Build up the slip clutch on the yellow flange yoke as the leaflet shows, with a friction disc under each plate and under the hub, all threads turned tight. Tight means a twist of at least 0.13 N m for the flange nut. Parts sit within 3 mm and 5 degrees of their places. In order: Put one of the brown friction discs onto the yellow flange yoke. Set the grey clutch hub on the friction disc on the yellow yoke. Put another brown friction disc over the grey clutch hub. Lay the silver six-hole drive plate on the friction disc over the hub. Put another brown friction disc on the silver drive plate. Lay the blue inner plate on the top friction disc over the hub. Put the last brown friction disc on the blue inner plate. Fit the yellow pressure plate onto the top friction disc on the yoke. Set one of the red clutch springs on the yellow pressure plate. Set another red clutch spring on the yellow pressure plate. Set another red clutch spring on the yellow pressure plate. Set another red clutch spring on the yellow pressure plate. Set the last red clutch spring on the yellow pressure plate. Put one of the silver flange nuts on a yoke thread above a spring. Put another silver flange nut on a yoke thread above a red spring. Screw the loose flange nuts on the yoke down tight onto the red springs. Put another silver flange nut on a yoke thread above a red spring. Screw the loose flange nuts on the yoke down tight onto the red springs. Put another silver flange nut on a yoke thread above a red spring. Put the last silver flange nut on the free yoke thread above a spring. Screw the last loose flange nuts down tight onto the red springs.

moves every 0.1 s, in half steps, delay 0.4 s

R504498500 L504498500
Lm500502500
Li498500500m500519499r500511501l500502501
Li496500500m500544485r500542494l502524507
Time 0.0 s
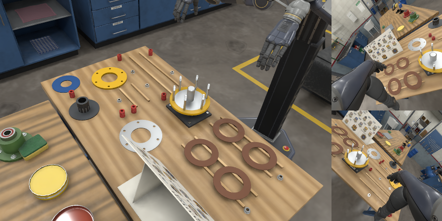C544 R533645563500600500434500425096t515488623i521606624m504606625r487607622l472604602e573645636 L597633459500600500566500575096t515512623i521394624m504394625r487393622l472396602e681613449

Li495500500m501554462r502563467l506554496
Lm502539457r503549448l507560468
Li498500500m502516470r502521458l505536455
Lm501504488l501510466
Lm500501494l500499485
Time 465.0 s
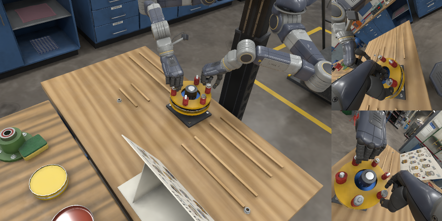C544 R517684480500600500547500412018t514523624i516569625m506545570r490541563l478539556e484636577 L555684484500600501591500459017t515476625i515430625m506457574r490459566l478461559e653649458

R502490504 L502490502
R502480504 L502480502
R500466502 L500468504
R500458502 L500462504
R500466502 L500466502
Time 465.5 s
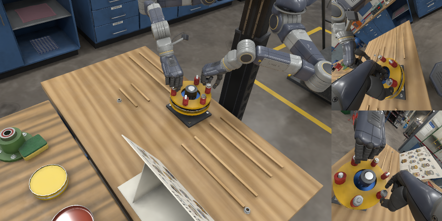C544 R517684479500600500546500411017t514524624i515569625m507543574r490540566l479539560e484636577 L555684484500600501591500459017t515476625i515430625m506457574r490459566l478461559e653649458

R502478502 L502476502
R502488502 L502488502
hold
hold
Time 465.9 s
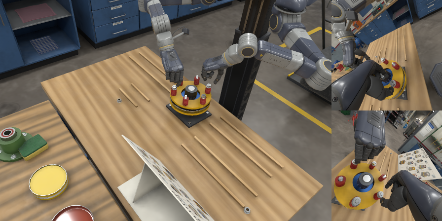C544 R517677479500600500546500411017t514524624i515569625m507543574r490540566l479539560e484633576 L555677484500600501591500459017t515476625i515430625m506457574r490459566l478461559e652646457

hold
hold
L500500502
L498500502
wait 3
Lt500501500i500498500m500500501
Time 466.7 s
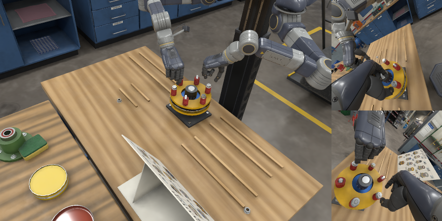C544 R517675479500600500546500411017t514524624i515569625m507543574r490540566l479539560e484632576 L556675484500600501591500459017t515476625i515430625m506457574r490459566l478461559e651644456

Lt499509501i501489502m499499511
Lt499522501i501478502m498485535
Lt500530499i506472499m498463546
Lt501527497i505479497m499443536
Li506486497m502457515
Lt500507498m502474501
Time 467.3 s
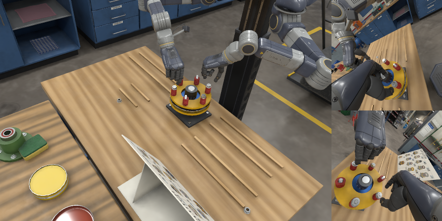C544 R517675479500600500546500411017t514524624i515569625m507543574r490540566l479539560e484632576 L555675484500600501591500459021t515478625i516426626m506457577r490459566l478461559e651644456

Lm502489499
hold
hold
hold
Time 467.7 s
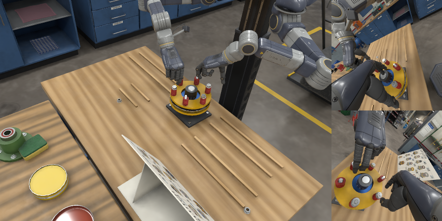C544 R517675479500600500546500411017t514524624i515569625m507543574r490540566l479539560e484632576 L555675484500600501591500459095t515510624i521397625m505405626r490459566l478461559e651644456

Rt501499500i500502500m500500501
Rt500492501i500511502m499501510
Rt500479502i503522502m498514535
Rt500470499i506529499m497543547
Rt501473497i508523497m499557537
Ri506514497m502542514
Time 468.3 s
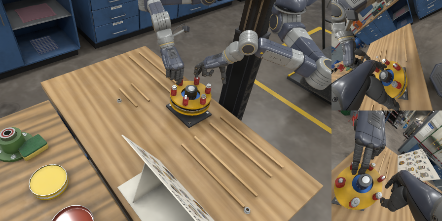C544 R517675479500600500546500411017t514524624i515569625m507543574r490540566l479539560e484632576 L555675484500600501591500459096t515512623i523394624m507394625r490459566l478461559e651644456

Rm503524501
hold
Rm500505500
B501503497
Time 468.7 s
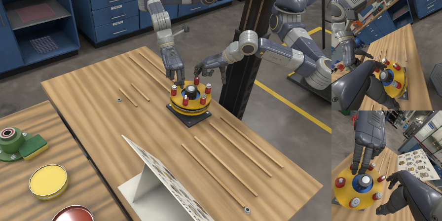C544 R517675479500600500546500411081t515495625i521600626m504582624r490540566l479539560e484632576 L555675484500600501591500459096t515512623i523394624m507394625r490459566l478461559e651644456

B502513489
B505527478
B508540468
B510549460
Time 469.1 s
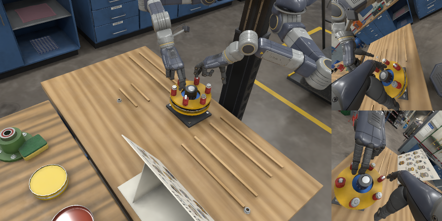C544 R517675479500600500546500411096t515488623i524606624m507606625r490540566l479539560e484632576 L555675484500600501591500459096t515512623i523394624m507394625r490459566l478461559e651644456

B511554456
B511554455
L498498506498500500500 B511551457
B509544463
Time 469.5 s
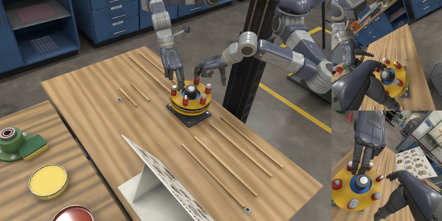C544 R517675478500600500540500409096t516488623i524606624m506606625r490540566l479539560e490632575 L555675480501600500589500454096t515512623i523394624m507394625r490459566l478461559e650644445

B507533472
L500498506 B504520483
B502508493
hold
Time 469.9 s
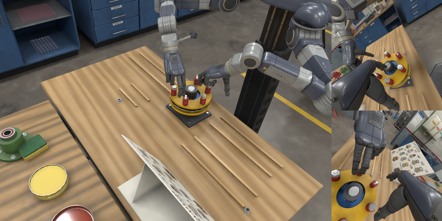C544 R519675469500600500528500404096t516488623i524606624m506606625r490540566l479539560e505632571 L557675466500600500582500442096t515512623i523394624m507394625r490459566l478461559e644644420

hold
hold
hold
hold
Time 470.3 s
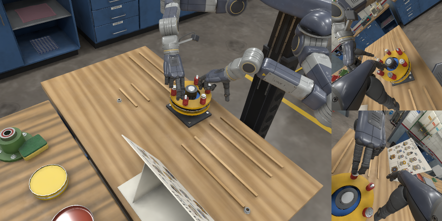C544 R518675466500600500522500402096t516488623i524606624m506606625r490540566l479539560e511632569 L556675461500600500578500437096t515512623i523394624m507394625r490459566l478461559e641644410

hold
hold
hold
R492500507500504500500t499505501i500491501m500495500 L506502494500496500500t500490501i500505501m500505500
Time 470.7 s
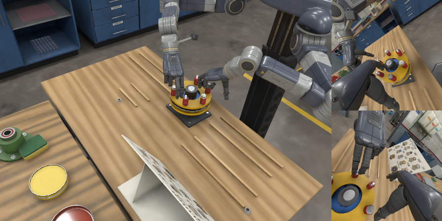C544 R518675467500600500522500402096t516488623i524606624m506606625r490540566l479539560e510632569 L556675462500600500578500437096t515512623i523394624m507394625r490459566l478461559e641644410

R480502507500508500500t499512501i500484501m500488500 L511508477500490500500t500483501i500512501m500512500
R463504510500516500500t500514501i500486501m500488500 L517514457500484500500t500484501i500514501m500512500
R447506515500522500500t500513500i500488500m500488500 L524520438500476500500t500486500i500512500m500512500
R435506518500526500500t500512500i500488500m500488500 L529526424500470500500t500486500i500511500m500512500e571512511
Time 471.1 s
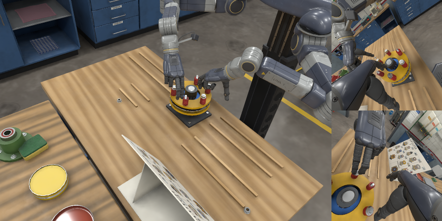C544 R518675466500600500522500402096t516488623i524606624m506606625r490540566l479539560e510632569 L556675462500600500578500438096t515512623i523394624m507394625r490459566l478461559e641644410

R427508521500530500500t500513500i500489500m500488500 L531528416498468500500t500487500i500511500m500512500
R425508521500532502500t500512500i500488500m500488500e501496518 L532528412498466500500t500488500i500511500m500512500
R425508521500532502500t500511500i500493500m500488500e501494514 L533528414500466500500t500492500i500512500m500512500
R423508521500530500500t500509500i500494500m500493500e501494508 L533530414500466500500t500499500i500505500m500510500
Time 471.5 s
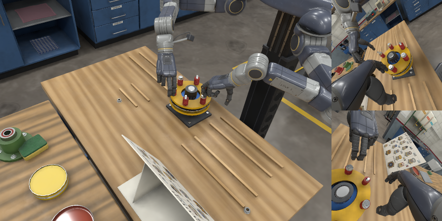C544 R510676469500600500511500401072t515503624i524588626m506592625r490540566l479539560e510632571 L559678452500600500585500448070t515494624i523409626m507407625r490459566l478461559e650647411

R425508521500530500500t500502500m500495500 L531530414498466500500t500499500i500506500m500505500
R425506521500532502500t500503500m500497500 L530528412498466500500t500498500i500503500r500500499l501500500
R425508521500532502500t500505499i500496499m500496499 L533528414500466500500t501487497i500508498m500505498r500500498l501500499
R425508521498530500500t500502500i500499500m500499500 L533528414500466500500t500498500i500502500m500502500r500501500l501500500e525510516
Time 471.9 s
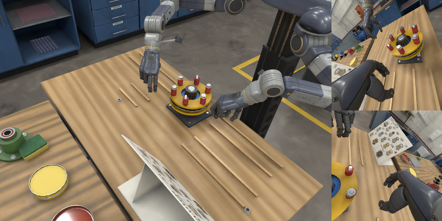C544 R495678472500600500490500400045t515516624i524575626m506578625r490540566l479539560e510631575 L565684435500600500595500468043t515480624i523422626m507421625r490459566l478461559e666650416

R427510523498530500500 L533528414498466500500i500499500m500500501l500500501e519502511
R431516524500530502500 L531528414498466498500t499506501m500498501
R437524524500526502500e499504486 L526530412498466498500
R452542529500522500500e500510494 L518532411498466500500t500501500
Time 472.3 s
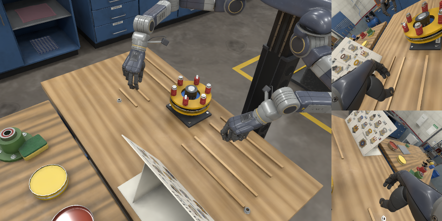C544 R476680477500600500464500407032t515523624i524570625m506571625r490540566l479539560e510631575 L573692413500600500600500497029t515474624i523431625m506430625r490459565l479461559e674655421

R466560536500518500500 L510534411500468500500
R479574541500514502500 L504534412498468500500
R487582543500512502500 L500534414498468500500
R491578541500510500500 L499530422498470500500e465498482
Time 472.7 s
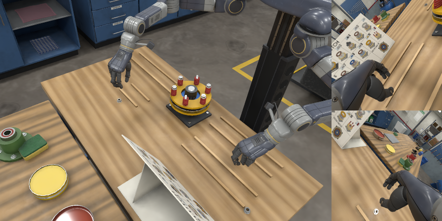C544 R460684482500600500444500417032t515523624i524570626m506571625r490540566l479539560e510632574 L579699393500600500597500523032t515477624i523430625m507430625r490460566l479461560e677656423

R492568535500510500500 L500526430498474500500
R496550526e504520506 L499518450498482500500
R499530516500504500500 L500510470498488500500
R501510508 L501502488
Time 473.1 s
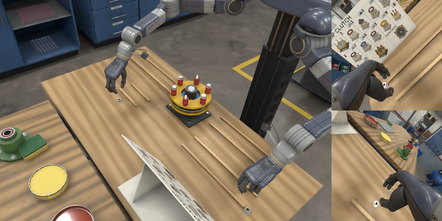C544 R454700490500600500435500424032t515523624i524570626m506571625r490540566l479539560e511639577 L580707373500600500588499547032t515477624i523430625m506429625r490460566l479461560e672659422

hold
hold
hold
hold
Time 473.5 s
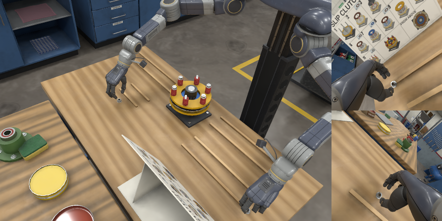C544 R453712495500600500431500428032t515523624i524570626m506571625r490540566l479539560e512644580 L580712361501600500580499560032t515477624i523430625m506429625r490460566l479461560e667658419

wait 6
R500506502 L500506502
R500516502 L500516502500500502500
R502526502 L500528504
R502532502500498502500 L502532504
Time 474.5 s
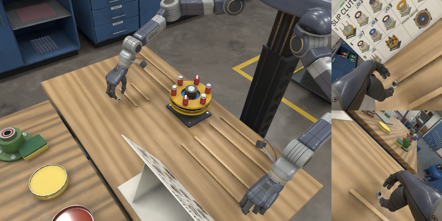C544 R453712496500600500431500428032t515523624i524570626m506571625r490540566l479539560e512644580 L580712360501600500580500560032t515477624i523430625m506429625r490460566l479461560e666658419

R502528502 L502528502
R502522502 L500520502
R502510502 L500510502
hold
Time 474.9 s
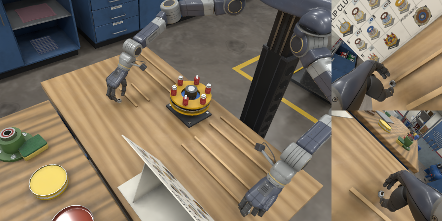C544 R453716496500600500431500428032t515523624i524570626m506571625r490540566l479539560e513646579 L580716360500600500580500560032t515477624i523430625m506429625r490460566l479461560e666660420

hold
hold
hold
Rt500504500i500495500m500496500 Lt500497500i500503500m500504500
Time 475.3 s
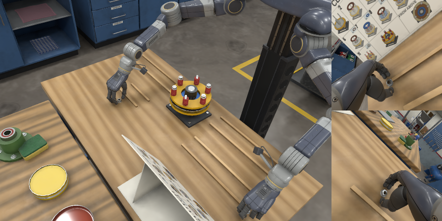C544 R453720496499600500431500427032t515523624i524570626m506571625r490540566l479539560e513649578 L580720360500600500580500560032t515477624i523430625m506430625r490460566l479461560e665663421

Rt500511500i500489500m500488500 Lt500489500i500511500m500512500
Rt501505499i500497499m500498499 Lt500491500i500508500m500508500
Rt501509498i499495498m500496498r500500497l501500497 Lt500495499i500501499m500502499r500499499l500500499
R500502502t501508498i499496499m500497499 Lt501493498i500502499m500502498r500500497l500500497
Rr500500497 Lm500503499
Rr500500497l500500497 Lr500500497l501500497
Lr500500497
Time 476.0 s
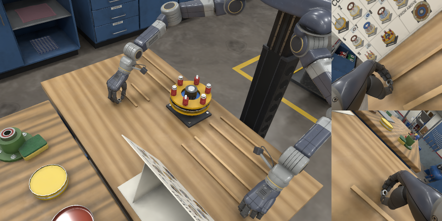C544 R453720496499600500431500427018t515530624i524563625m506563625r490540566l479539560e513649578 L580720360500600500580500560016t515469624i523438625m507439625r490460566l479461560e665663421

Rr500500497l500501498 Lr500500497l501499498
R502496502t500505499l500501498 L500496502r500500497l500500498
R502492502 L500490502t500496499l500500498
R500482502i500497499m500498499r500501499l500501499 L500482502
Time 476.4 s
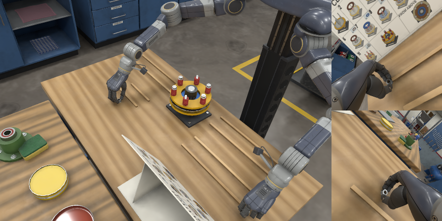C544 R453720496499600500431500427012t515533624i523561625m506561625r490540562l479539556e513649578 L580720360500600500580500560013t516466623i524438625m507439625r490460563l479461557e665663421

R500470502 L502470502i499503499r499499499l500499499
R504456502 L501460508500502500500
R514444501500496500500t501505499i499497499r500501499l500501499 L492452525500508500500
R528432498500492500500e495462520 L481450545500518500500r500499499l500499499
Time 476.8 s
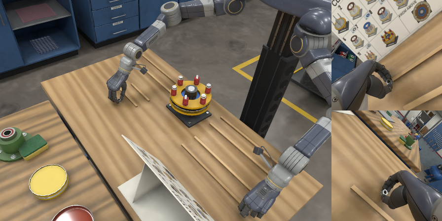C544 R453720496499600500431500427012t515534624i523561625m506561625r490540559l479540553e513649578 L580720360500600500580500560013t516466623i524438625m507439625r491460560l479460554e665663421

R540422495500488500500e495458522 L470446564500526500500e503478492
R548416495500484500500e498458524 L463444579500532500500e499478490
R550412495500484498500e499458520 L461446585500534500500r500499499e493480488
R550412495500484498500e499460516 L461446585500534500500e487480487
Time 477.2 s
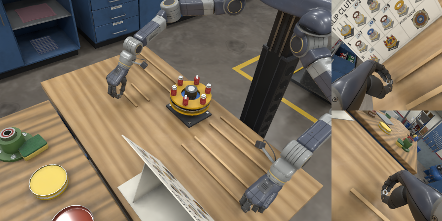C544 R453712495499600500432500427012t515534624i524561625m506561625r490541558l478541553e512645581 L580713361500600500581500559013t515466623i523438625m507439625r490460559l478459553e666660420

R552412493500484500500e501460514 L459446585500532500500e481480485
R554416493500484500500e501462510 L459446585502534500500e475480484
R556424496500482498500e503466510 L459450587502534500500e471480484
R564438500500480498500e505474514 L460456589500534500500e465482484
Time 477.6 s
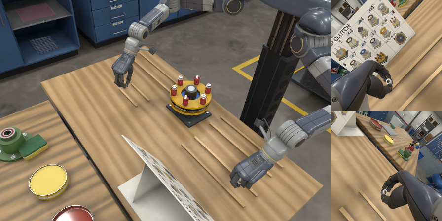C544 R463693494499600500441500420012t515534624i523561625m506561625r490542558l478541552e512635586 L571700378500600499593500538013t515466623i523438625m507439625r490459558l478458552e667656418

R574462505500476500500e505488520 L458466589500536500500e459486485
R585486511500472500500e508500526 L458474591502538500500e453490485
R591500512500472498500e508508526 L456480591502536500500e449492487
R595506512500470498500e508512524 L456484591500536500500e443494490
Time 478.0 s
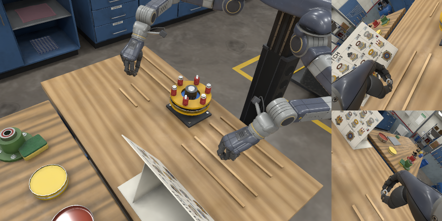C544 R473676492499600500450500414012t515534624i523561625m506561625r490542558l478541552e512626590 L563690394500600500599500516013t515466623i523438625m507439625r490458557l478458552e663651415

R595508512500470500500e507514522 L456484591500536502500e439494492
R595508514500470500500e505514518 L458484591500536502500e433492494
R595508514500470498500e505512514 L458484591500536500500e428490497
R595508514500470498500e503512510 L458486591502536500500e422490501
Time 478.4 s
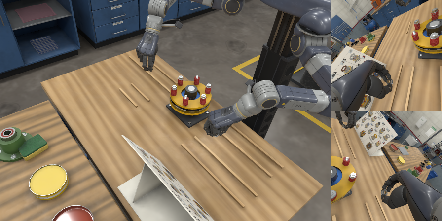C544 R493670494499600500470500405012t515534624i523561625m506561625r490542558l478541552e514625596 L553683417500600500599500485013t515466623i523438625m507439625r490458557l478458552e653648412

R595508512500470498500e502512504 L456486591502536500500e418494507
R593508512500470500500e500510500 L458484589500536500500e417490511
R589508512500472500500e498510496 L461484585500534502500e423488515
R579508511500474498500e497510492 L465488574500530502500e429492519
